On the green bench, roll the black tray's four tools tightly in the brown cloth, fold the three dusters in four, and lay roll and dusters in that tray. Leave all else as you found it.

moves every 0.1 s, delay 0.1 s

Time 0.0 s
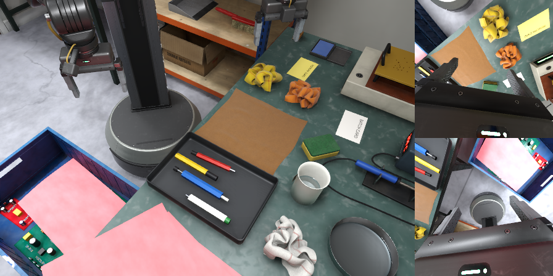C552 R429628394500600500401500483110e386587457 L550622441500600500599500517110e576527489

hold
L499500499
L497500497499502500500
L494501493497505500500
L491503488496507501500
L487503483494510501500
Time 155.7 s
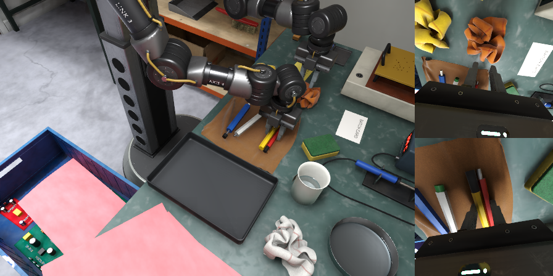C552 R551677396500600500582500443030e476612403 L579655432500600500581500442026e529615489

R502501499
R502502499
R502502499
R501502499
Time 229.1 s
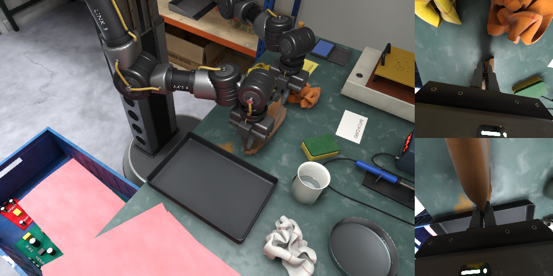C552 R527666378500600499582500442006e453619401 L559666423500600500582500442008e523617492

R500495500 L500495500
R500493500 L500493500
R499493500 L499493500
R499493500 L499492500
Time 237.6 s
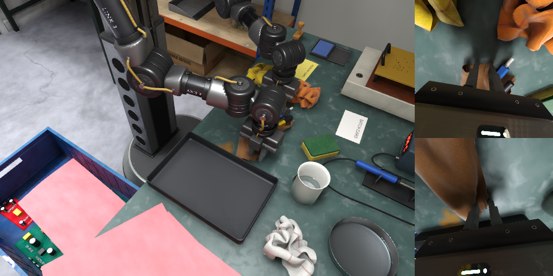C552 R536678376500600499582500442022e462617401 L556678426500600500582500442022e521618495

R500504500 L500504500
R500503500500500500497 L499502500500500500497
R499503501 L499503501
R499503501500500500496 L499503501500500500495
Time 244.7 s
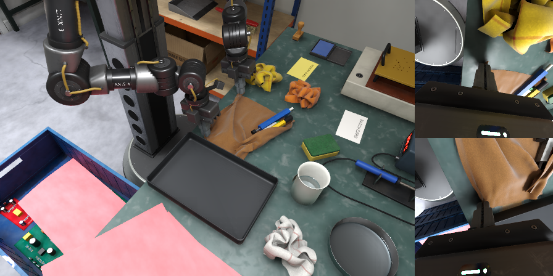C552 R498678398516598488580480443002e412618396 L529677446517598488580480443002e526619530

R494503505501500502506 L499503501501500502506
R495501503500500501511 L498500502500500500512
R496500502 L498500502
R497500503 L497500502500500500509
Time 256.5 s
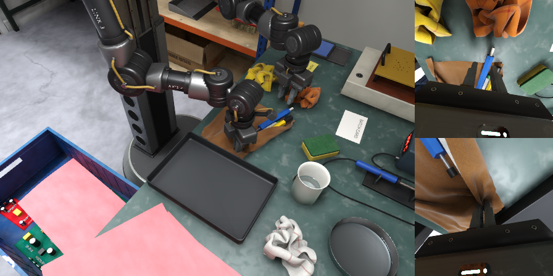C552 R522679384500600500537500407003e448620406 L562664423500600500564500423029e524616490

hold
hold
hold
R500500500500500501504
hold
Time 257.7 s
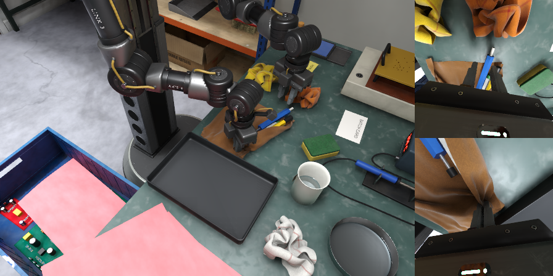C552 R522678384500600500537500407003e448620405 L562664423500600500564500423029e524616490

R501494499
R501493499
R501493499500499500500
R502493498500498500500
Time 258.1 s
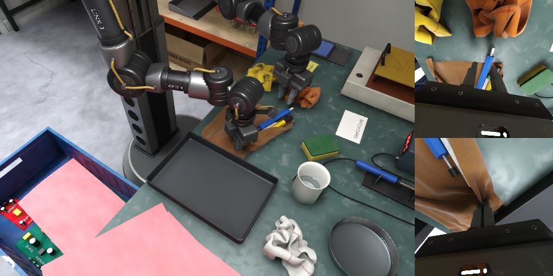C552 R522675384500600500538500408003e448620404 L562664423500600500564500423029e524616490

R502493497500497500500
R503493496500497500500
R503492496500497500500
R504491496500497500500
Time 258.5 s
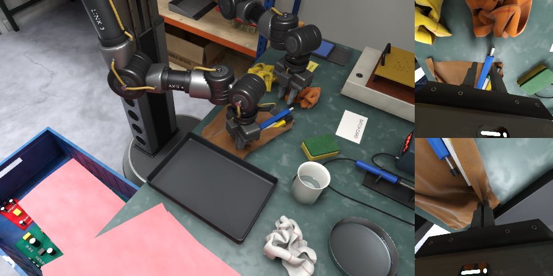C552 R523672382500600500542500409003e449620402 L562664423500600500564500423029e524616490

R504492495500497500500
R503495496
hold
hold
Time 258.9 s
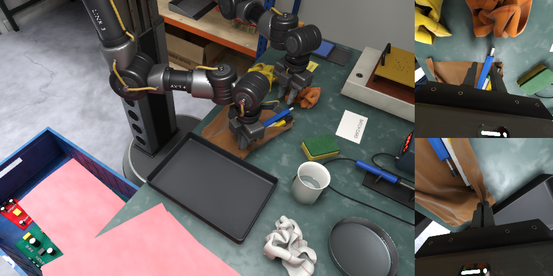C552 R525670381500600500545500411003e451620401 L562664423500600500564500423029e524616490

hold
hold
R503496497500497500500
R507493493500495500500
R510492492500494500500
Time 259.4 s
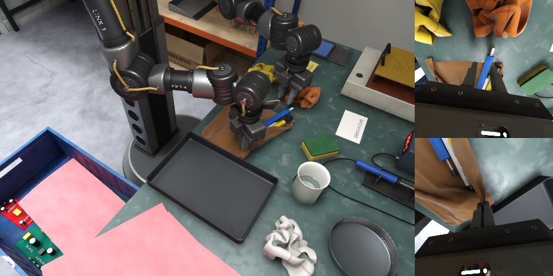C552 R526668379500600500548500412003e452619400 L562664423500600500564500423029e524616490

R510494492500494500500
R510496492500494500500
R510498492500493500500
R512500491500493500500
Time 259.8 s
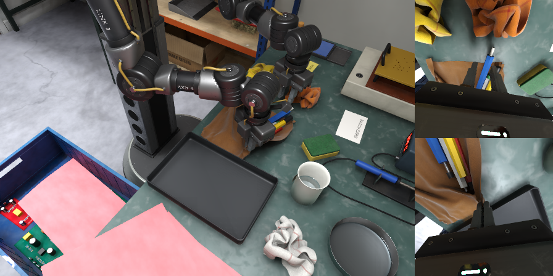C552 R530666376500600500556500417003e457618399 L562664423500600500564500423029e524616490

R513502490500493499500
R513505489500492499500
R513507490500492500500
R512508491499493500500
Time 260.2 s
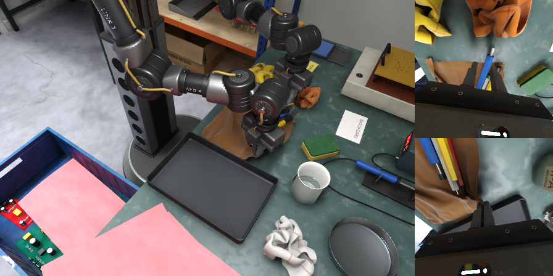C552 R536668371500600500565500424003e463616398 L562664423500600500564500423029e524616490

R511508492499493500500
R509508493500494499500
R507507495500495499500
R506508496500496500500
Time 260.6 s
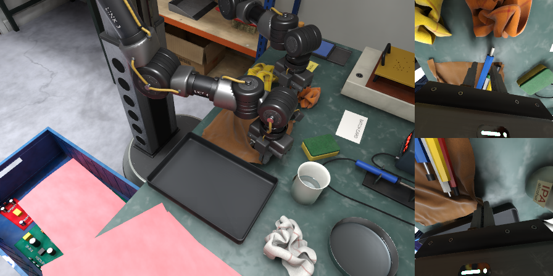C552 R540672368500600500572500431003e468615398 L562664423500600500564500423029e524616490

R506508495500497500500
R506508495500497500500
R505508496500496500500
R503508498500496500500
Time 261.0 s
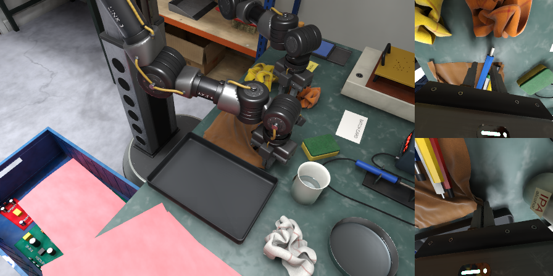C552 R542676366500600500576500435003e471613397 L562664423500600500564500423029e524616490

R502508498499497499500
R501505499
R500501500500499500510
R501501500501500500506
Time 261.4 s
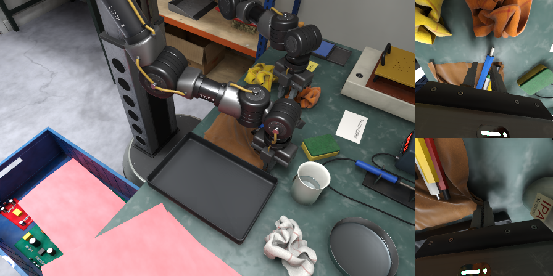C552 R542678366500600500578500437003e472613396 L562664423500600500564500423029e524616490

R502501499500500500511
R502500498
R502500498500500500505
R503500498
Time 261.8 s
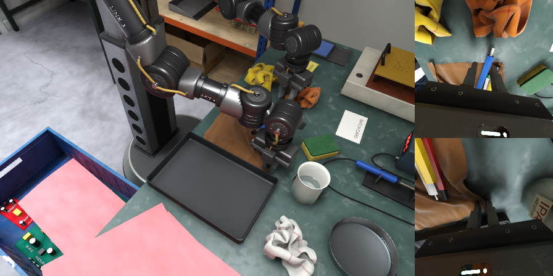C552 R543678365500600500577500437016e473612396 L562664423500600500564500423029e524616490

R504499498
R504498498
R504497499500500500503
R502494500
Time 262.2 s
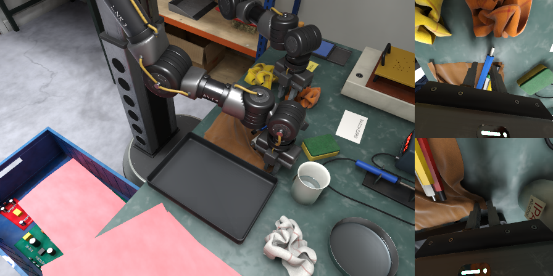C552 R545678364500600500577500437019e474611395 L562664423500600500564500423029e524616490

R500491501500501500500
R499488502
R500486502500501500503
R500486502
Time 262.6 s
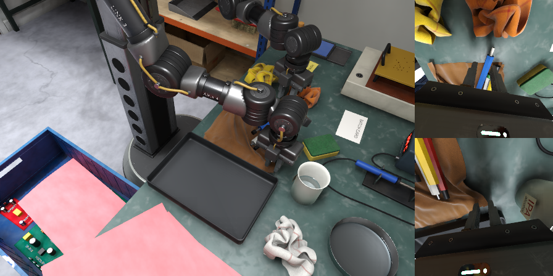C552 R545673365500600500577500436022e474612395 L562664423500600500564500423029e524616490

R499487503
R499489504499502501500
R498491505499504501503
R496492508499504501500
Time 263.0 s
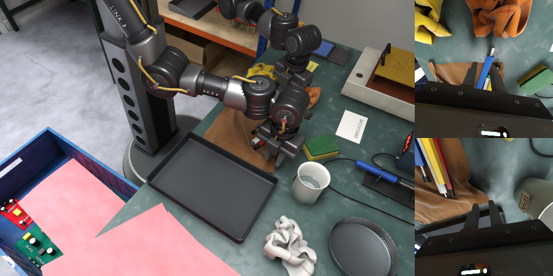C552 R545668366500600499575500434025e473612395 L562664423500600500564500423029e524616490

R495493511499504501500
R493493513499504501500
R492494515499504500503
R491494518499504500500
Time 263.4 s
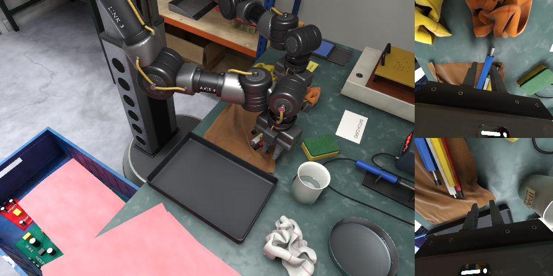C552 R542665372499600497571499429028e469614396 L562664423500600500564500423029e524616490

R490496519499505501500
R489497520499505501500
R490497520499504501500e490503499
R493498514e495501498
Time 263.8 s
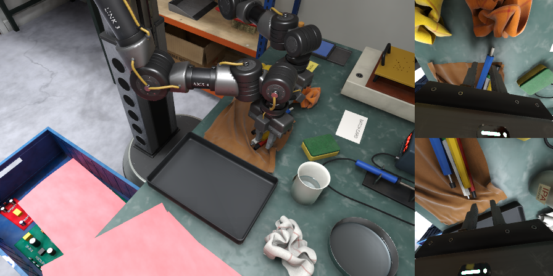C552 R538663381498600496566498425028e464616397 L562664423500600500564500423029e524616490

R498499505500500500503
hold
hold
hold
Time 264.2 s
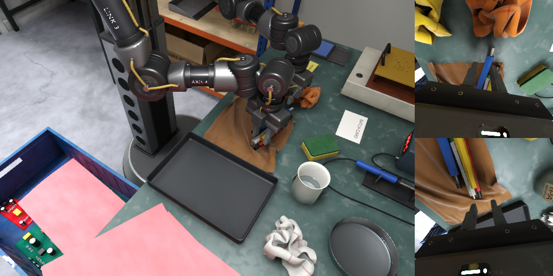C552 R537663382498600496566498425031e463616396 L562664423500600500564500423029e524616490

hold
hold
L493505500500498500494
L486510500500495500500
L484512500500494500493
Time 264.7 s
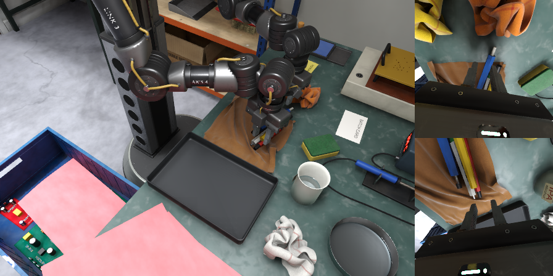C552 R537663382497600496566498425031e463616396 L559666423500600500567500425023e522617491

L486511500500494500493
L488512500500494500500
L490511500500494500494
L491510500500494500500
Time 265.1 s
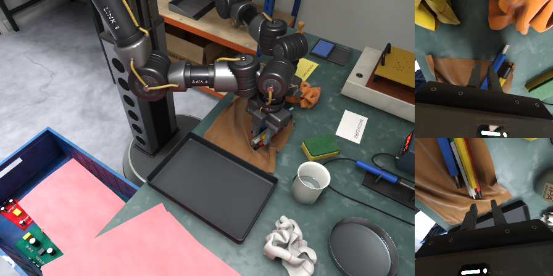C552 R537663382498600496566498425031e463616396 L555671423500600500572500431010e521617493

L492509500500496500497
L493509500500496500500
L494509500499496500497
L495508500500496500500
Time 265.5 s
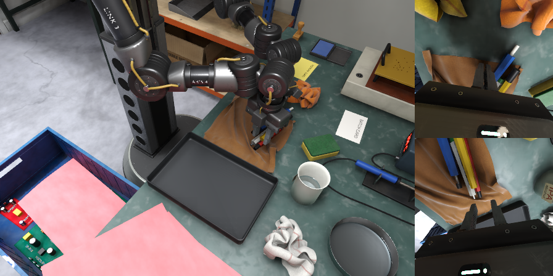C552 R537663382498600496566498425031e463616396 L551675423500600500577500437000e519618494

L497507500500497500500
L499506499500498500500
L499505500
L499504500
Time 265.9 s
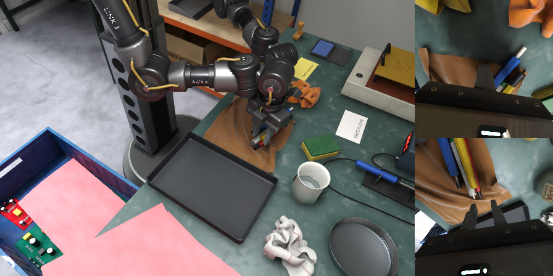C552 R537663382497600496566498425031e463616396 L550678423500600500579500439000e519618494

L499504501
L500503500
L500502500
hold
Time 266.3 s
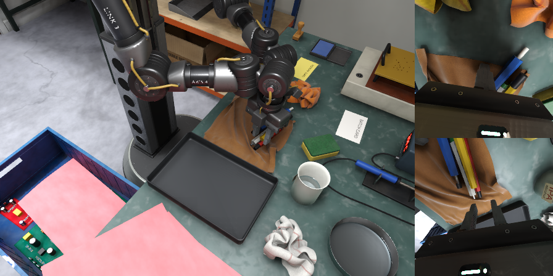C552 R537663382498600496566498425031e463616396 L550679423500600500579500439000e519618494

hold
L502502501
L503502502
L505502503
L506502503
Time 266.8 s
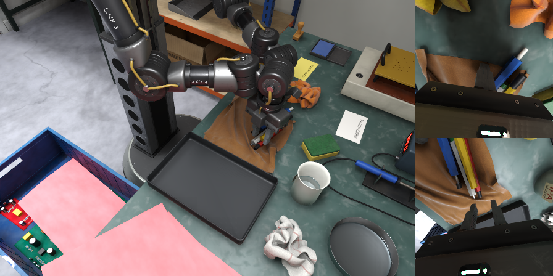C552 R537663382498600496566498425031e463616396 L551679424500600500579500439000e519618494

L507502504
L507502504
L507502505
L507502505
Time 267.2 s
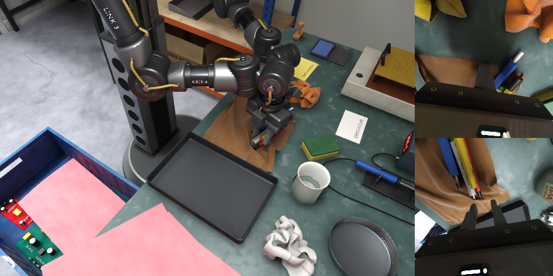C552 R537663382498600496566498425031e463616396 L553679425500600500579500439000e519618494

L507502505
L507502504
L506502504
L505502503
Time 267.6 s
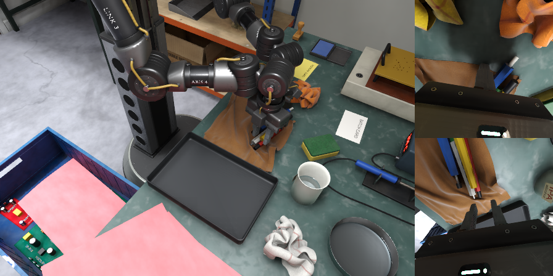C552 R537663382498600496566498425031e463616396 L555679426500600500579500439000e520618495

hold
L502501502500500499507
L502498502
L501495501500501500509
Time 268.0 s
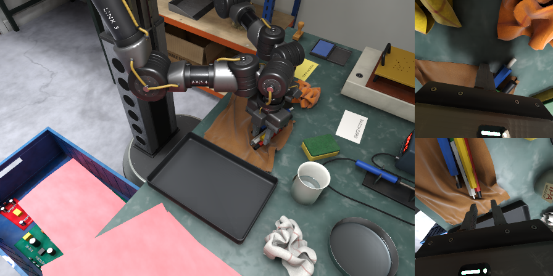C552 R537663382498600496566498425031e463616396 L556679426500600500579500439004e520618495

R500500500 L500492501500502500500
L500491500500502500504
L500491501
L501491501500502500505
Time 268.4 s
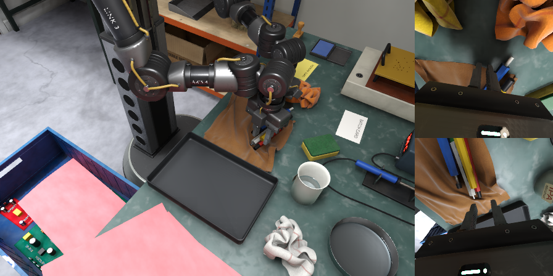C552 R537663382498600496566498425031e463616396 L556675427500600500578500437012e520618496

L502492501500504500500
L504491500501505500504
L506491499500506500500
L507491499500507500505
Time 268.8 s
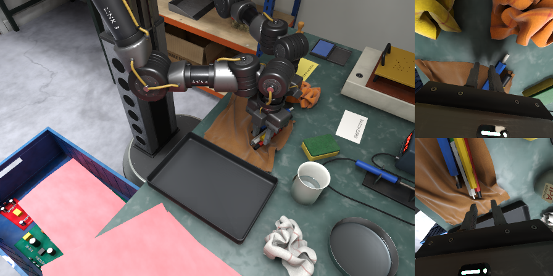C552 R537663382497600496566498425031e463616396 L558672427500600500573500432021e521618495

L508491499500506500500
L510490498500506500504
L512491498500506500500
L512491498500506500500
